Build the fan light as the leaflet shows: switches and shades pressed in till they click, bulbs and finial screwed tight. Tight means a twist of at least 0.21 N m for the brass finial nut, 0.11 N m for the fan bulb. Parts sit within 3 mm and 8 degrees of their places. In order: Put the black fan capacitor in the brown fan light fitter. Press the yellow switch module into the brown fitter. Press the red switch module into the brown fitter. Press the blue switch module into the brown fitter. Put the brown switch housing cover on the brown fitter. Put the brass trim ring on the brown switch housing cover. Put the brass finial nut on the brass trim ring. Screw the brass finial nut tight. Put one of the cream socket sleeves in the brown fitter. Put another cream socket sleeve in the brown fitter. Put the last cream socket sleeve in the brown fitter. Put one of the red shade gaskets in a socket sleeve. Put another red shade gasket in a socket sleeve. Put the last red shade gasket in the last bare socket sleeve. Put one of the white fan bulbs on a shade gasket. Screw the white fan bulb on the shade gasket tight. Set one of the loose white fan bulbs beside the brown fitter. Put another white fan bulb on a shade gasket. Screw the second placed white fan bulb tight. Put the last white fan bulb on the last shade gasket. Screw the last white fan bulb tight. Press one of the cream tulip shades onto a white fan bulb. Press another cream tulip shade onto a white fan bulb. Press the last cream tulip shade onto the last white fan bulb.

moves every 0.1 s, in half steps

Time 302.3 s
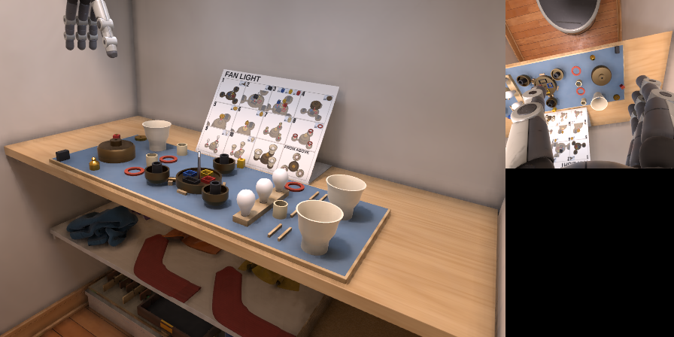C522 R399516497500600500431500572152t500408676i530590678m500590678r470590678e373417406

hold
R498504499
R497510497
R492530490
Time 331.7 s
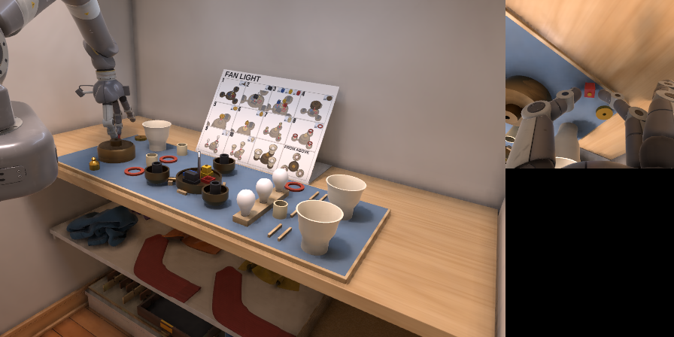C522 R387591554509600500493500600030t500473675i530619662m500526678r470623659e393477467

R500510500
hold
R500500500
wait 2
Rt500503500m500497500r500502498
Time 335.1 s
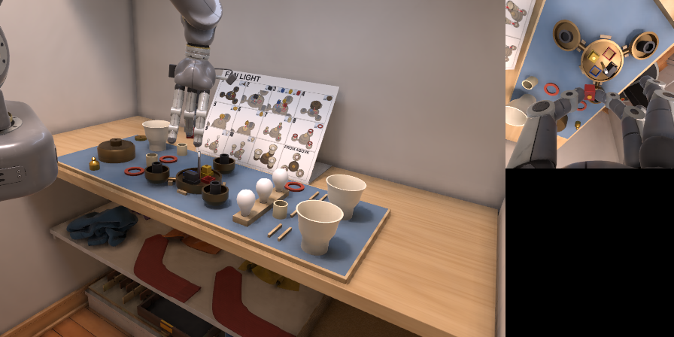C522 R463563483491600500492499400014t500480675i530596676m500517677r470601674e409432434

R572518430498588499500
R556534444498570499500
R536554466498544499500
R518568484498520499500
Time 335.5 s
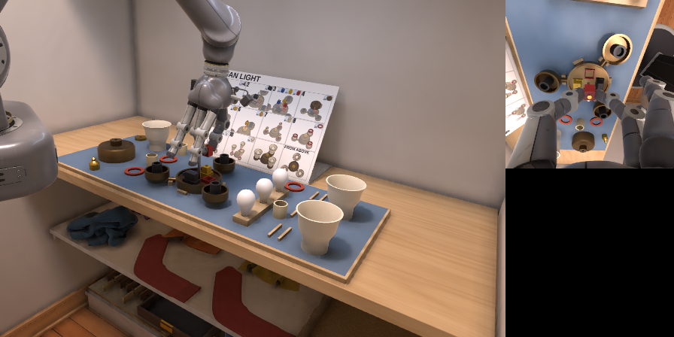C522 R474572473491600503448498414014t500480675i530595676m500517677r470601674e414436437

R508568493499508497500
R501556498501502498500
R498534499
R498516499
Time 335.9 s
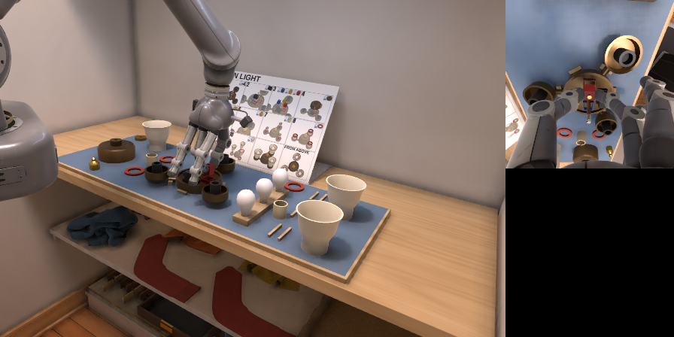C522 R474582472492600503447498416014t500480675i530595676m500517677r470601674e418442443

R498506499
hold
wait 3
R500504500498498499500
R499508502499496497500
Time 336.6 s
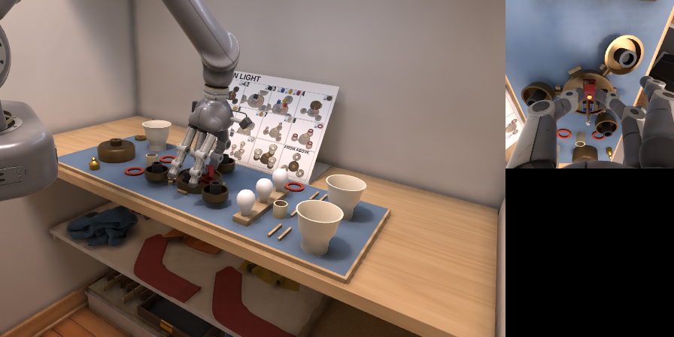C522 R474584472492600503447498415014t500480675i530595676m500517677r470601674e418442443

R499512502
R500514500
R500514500
R500512500
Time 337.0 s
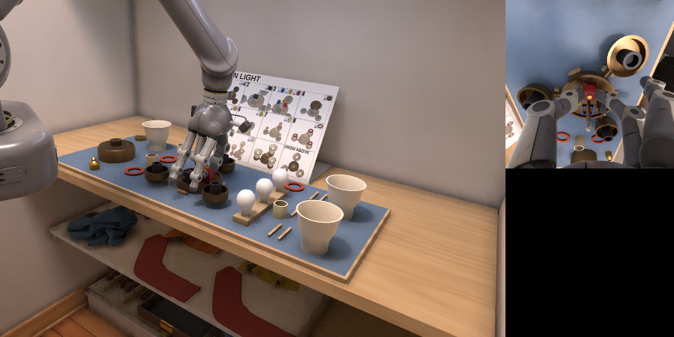C522 R474586472493600503448499414014t500480675i530595676m500517677r470601674e419444444

R500514500
R500516500
R500520500
R500520500
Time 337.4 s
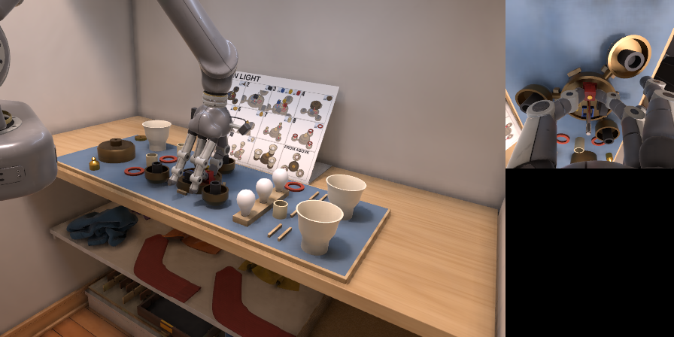C522 R474588472493600503448499414013t500481675i530595676m500517677r470601674e419445445

R500516500
hold
R501506498
R501498498
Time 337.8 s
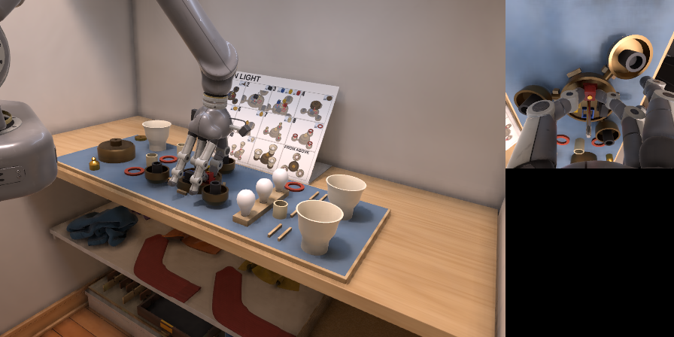C522 R474588472493600503448499414013t500481675i530595676m500517677r470601674e419445445

R500498500
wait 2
R500498500t500509497m500486495r500503498
R500496500t500500499m500499500r500501500
Rt500499500m500501500
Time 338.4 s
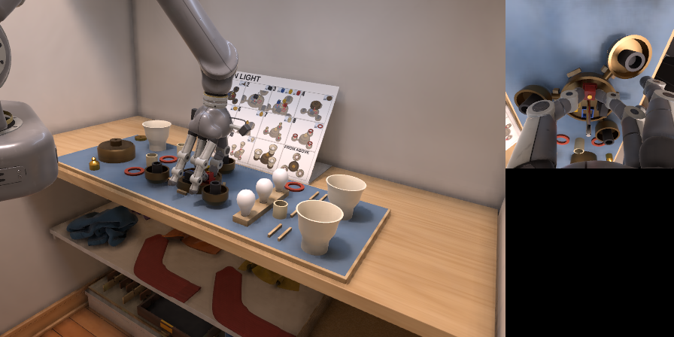C522 R474588472493600503448498414015t500479675i530595676m500518677r470600675e419445445

R500494500t500498500m500502500
R500490500t500497500m500503500
R501482498t500495500i500508496m500505500r500507496
R507464499498496499500t500495500i500516491m500505500r500513491
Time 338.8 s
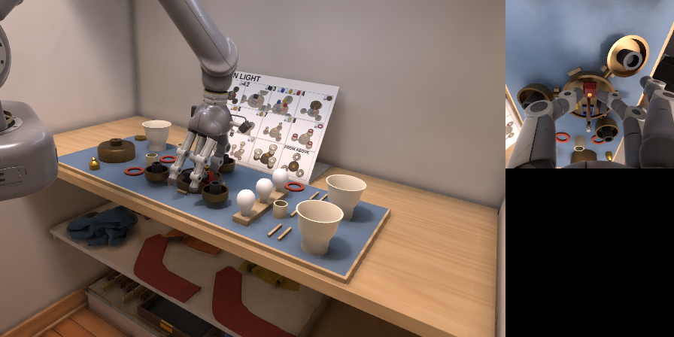C522 R474586472493600503448499414021t500477675i530596676m500521678r470602674e418443444

R516446499498488499500i500517490r500511492
R538444498499468497500i500516489r500510493
R567452498498446495500i500512491m500501500r500512491
R596470498498428495500i500509493r500510492
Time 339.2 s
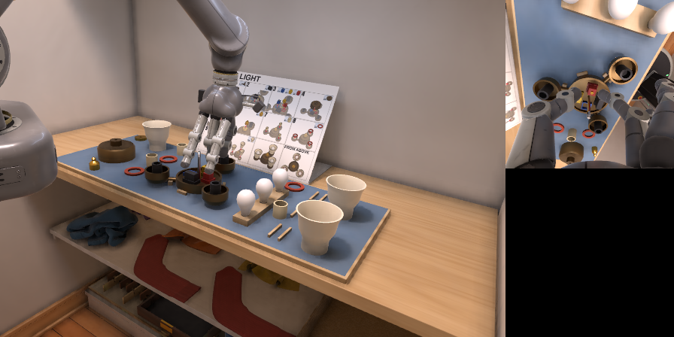C522 R483574472496600500471499404029t500473675i530617663m500525678r470618663e420439439

R614490495499412493500t500499500i500506496
R622500492502406492500i500504497r500504496
R622500492504404491500i500503498r500502498
R620498493506406492500
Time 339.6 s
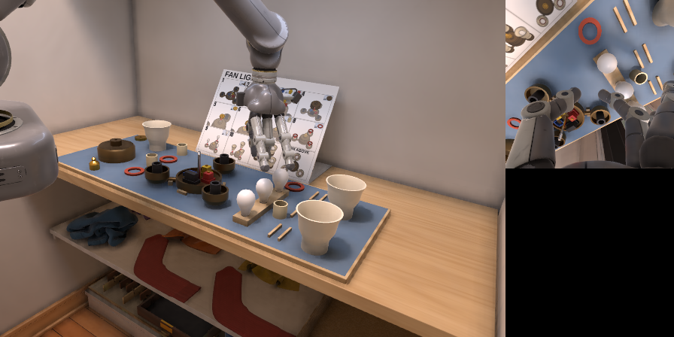C522 R509573471501600499540499409030t500472675i530624658m500526678r470622659e437444436

R615500494508410493500r500504497
R613504493508414493500
R612506492510416493500r500502498
R606516494511418496500
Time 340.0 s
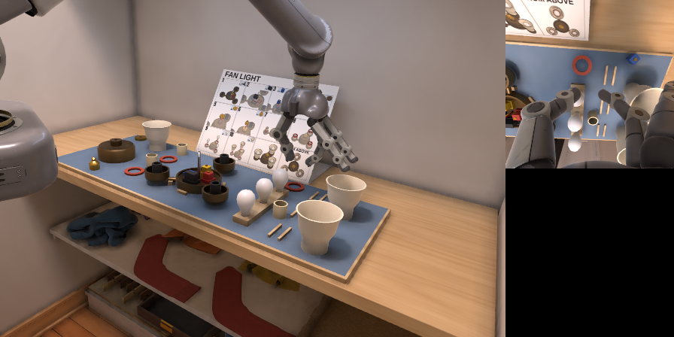C522 R535573470504600506589499455030t500472675i530625657m500526678r470625657e457453427

R602528494510422498500
R597538496509426500500
R583540496509438500500
R570542497507450499500
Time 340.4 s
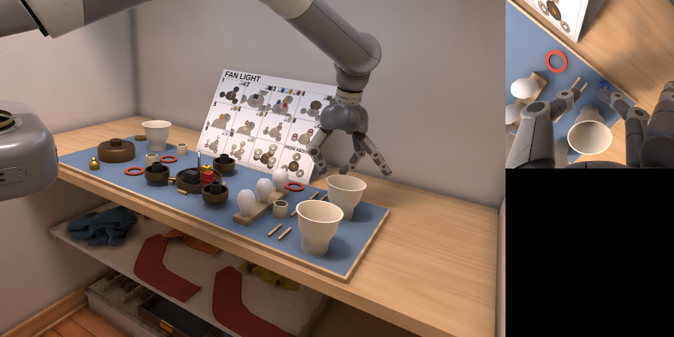C522 R556580469498599513599501510030t500472675i530625657m500526678r470625657e476473419

R552534497505462498500
R529524500504478500500
R510512502503490499500
hold
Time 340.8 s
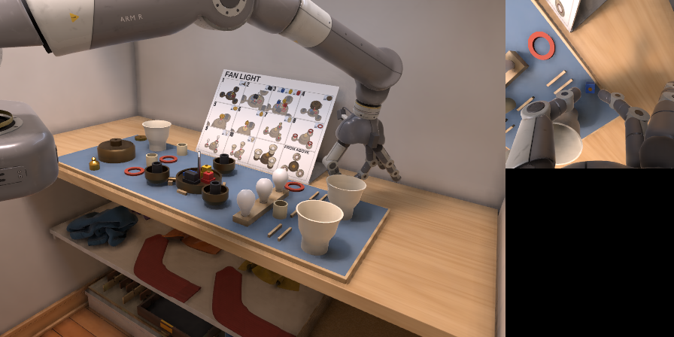C522 R563586468495599515595500530030t500472675i530625657m500526678r470625657e482487418

hold
hold
R501514503502496501500
R502528505500492500500
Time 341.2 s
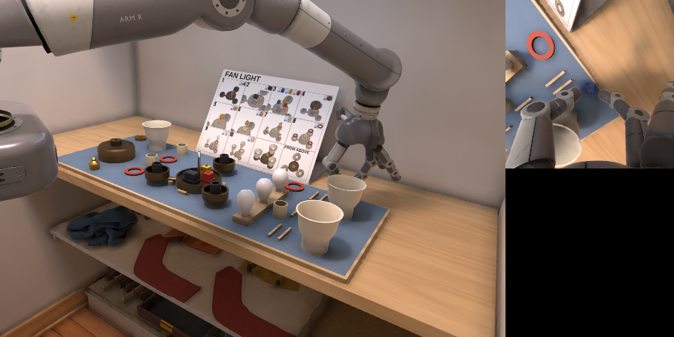C522 R564586469495599515595500531030t500472675i530625657m500526678r470625657e482488417

R503532503500494500500
R502524501
R501516498500500500500
R500510500
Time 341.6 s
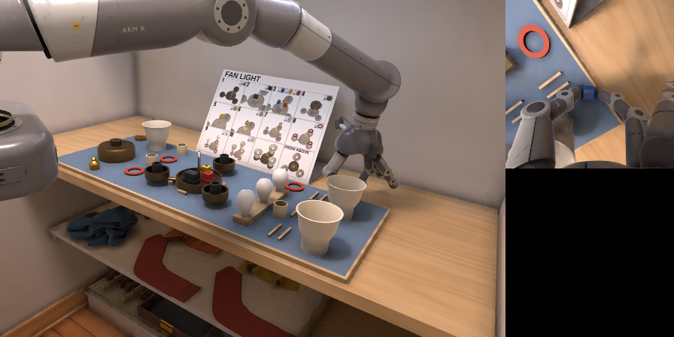C522 R564592469495599515594500534030t500472675i530625657m500526678r470625657e483493418

hold
hold
hold
Rt500507500m500492500
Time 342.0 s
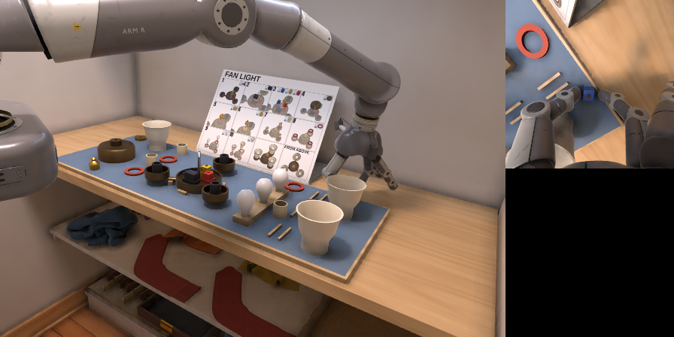C522 R564593469495599515594500534030t500472675i530625657m500526678r470625657e483494418

Rt500511500m500489500
Rt500507500m500494500
Rt500504499i500499501m500493498r500498502
Rt500510496i500496504m500483493r500493506
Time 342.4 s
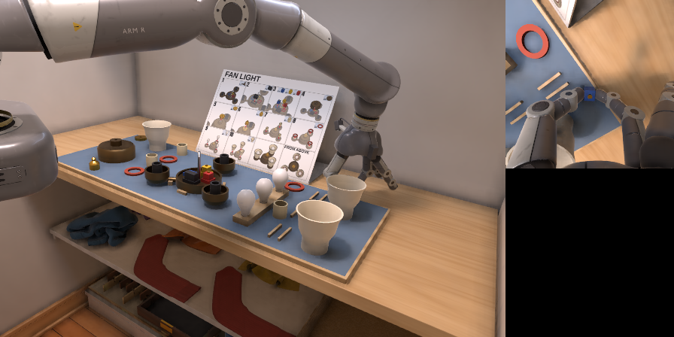C522 R564593469495599515594500534016t500479676i530624657m500518678r470624658e483493418

R500502500t500516493i500492507m500473487
R498498499t500517493i500491507m500473487r500492506
R498490499t500518493i500492507r500492506
R488470501500508500500i500492506r500492506
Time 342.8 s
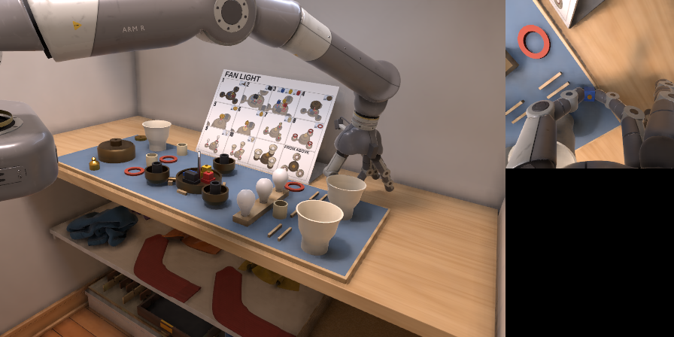C522 R564592469495599515594500534014t500480675i530615665m500517677r470615664e483493418

R468448503500522500500i500492505m500473488r500492505
R448430507500536500500i500492505r500492505
R433430507500544500500i500494504r500492505
R425436510500550500500i500493504r500492505
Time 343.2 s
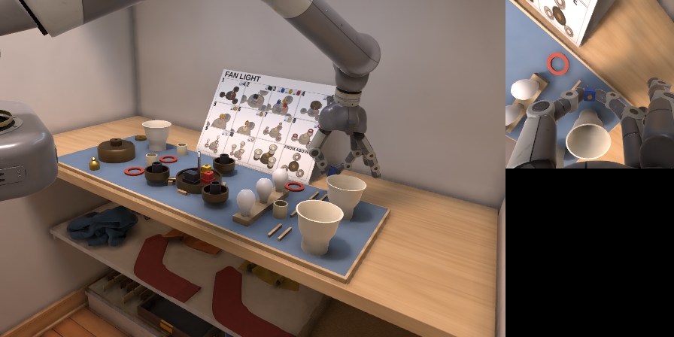C522 R553579470499599516600499509014t500480675i530606671m500517677r470606671e474469418

R419442509499554502500i500495503m500473487r500492504
R404448513499564502500
R390456513497574501500i500498501
R386470514497576501500r500496501
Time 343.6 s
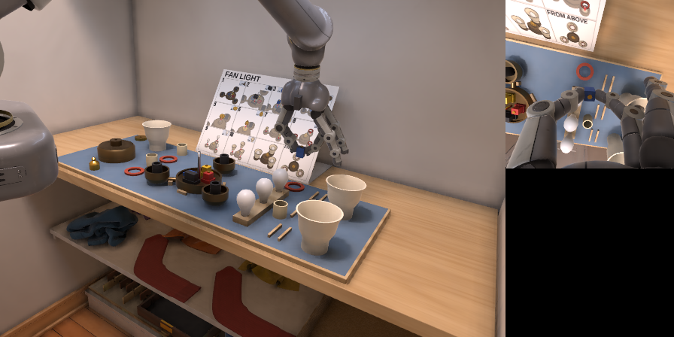C522 R533567473507599515592500460014t500480675i530601674m500517677r470598675e454446422

R390486513497574501500
R395496513497572501500
R398500515497570501500i500498500
R398500515497568501500
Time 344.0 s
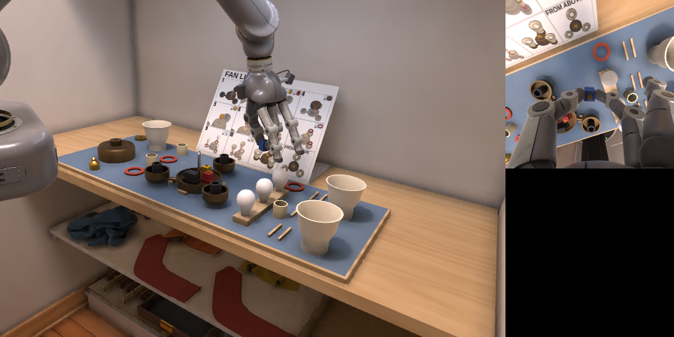C522 R506565475514599508550500414014t500480675i530599675m500517677r470594676e432436429

R400502516497566501500i500498501
R400502516497566501500i500496502
R402500517497568501500
R402500517497568501500
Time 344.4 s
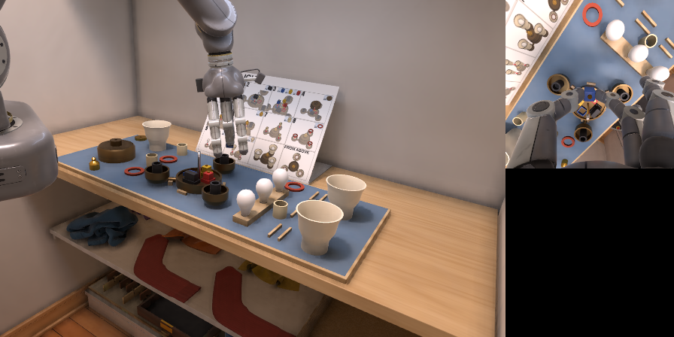C522 R484565478515599500500500400014t500480675i530595676m500517677r470594676e412434436

R398502515497570501500
R394504515497572501500
R413510513498560499500
R439522509497542501500
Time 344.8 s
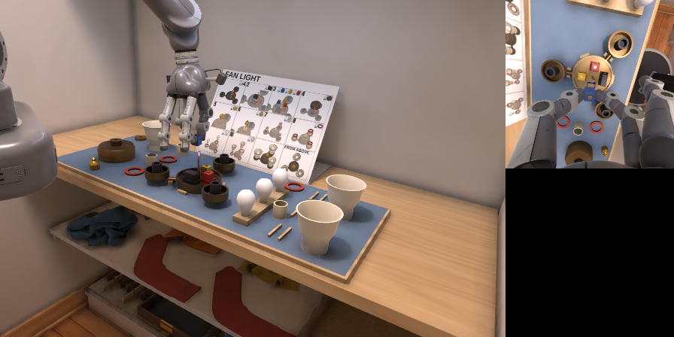C522 R463567481514599492453499412014t500480675i530594677m500517677r470594676e393436440

R467540505497524501500
R488556503
R497562501499502502500
R502556501
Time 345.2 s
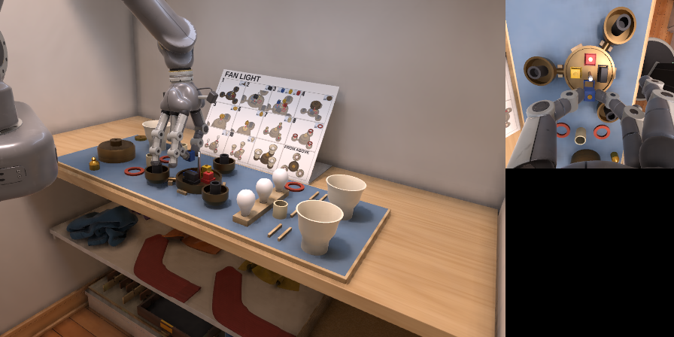C522 R460579481512599490446498416014t500480675i530594677m500517677r470594676e391443447

R500538500
R498520499
R501508498
hold
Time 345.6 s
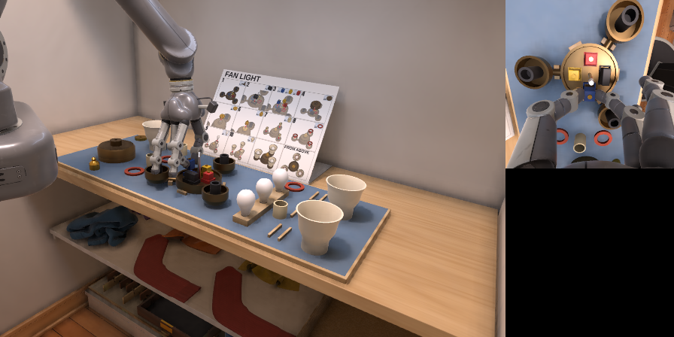C522 R461583481512599490446498416014t500480675i530594677m500517677r470594676e393446450

hold
hold
hold
R502504501497502501500
R504508500494502504500
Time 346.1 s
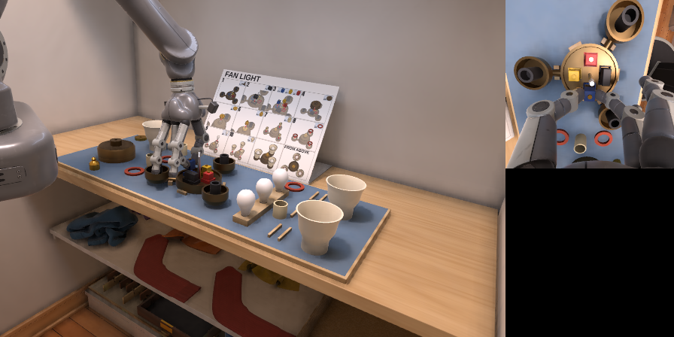C522 R461584481511599489446496416014t500480675i530594677m500517677r470594676e393447450

R503512499
R503514499
R500512500
R500512500
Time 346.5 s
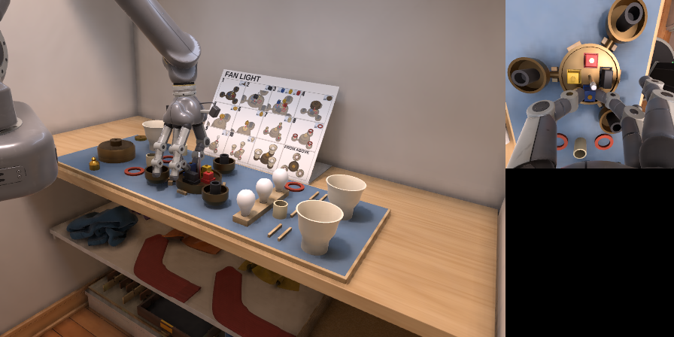C522 R461586481510599487446495416014t500480675i530594677m500517677r470594676e394449452

R500514500
R500520500
R500522500
R501526498
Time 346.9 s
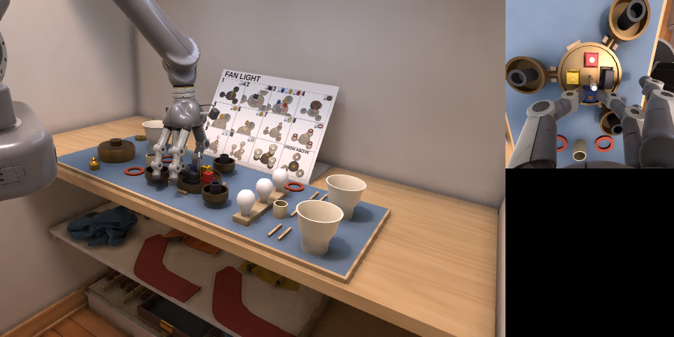C522 R461588481510599487446495416013t500481674i530594677m500518677r470594676e394450453

hold
hold
R501502498
R501496498
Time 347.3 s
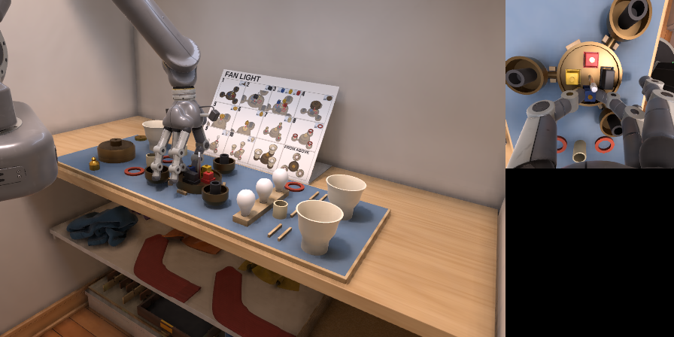C522 R461589481510599487446495416014t500481675i530594677m500518677r470594676e394450453

R503496499
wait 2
R502496501t500509497m500486495
R502494501t500499500m500499500
Rt500498500m500501500
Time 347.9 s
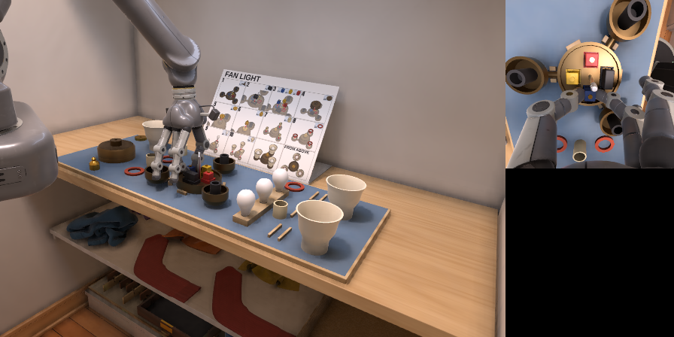C522 R461588481510599487446495416017t500480675i530594677m500519678r470594676e394450453

R501494498t500497500m500502500
R501490498t500496500m500502499
R500484500t500496500i500502499m500503499r500502499
R500474500i500504498r500504498
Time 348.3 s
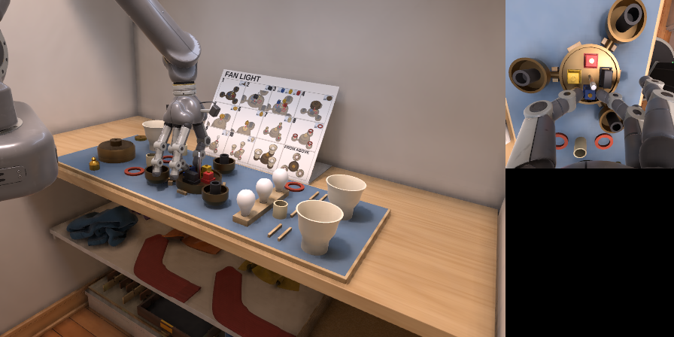C522 R461585481510599487445495416023t500476675i530595676m500522677r470595675e394449452

R498468499t500498500i500514493m500503500r500513494
R498474499t500498501i500519489m500502501r500519489
R500486500i500518489m500502501r500516490
Rt500498501i500514490r500514490
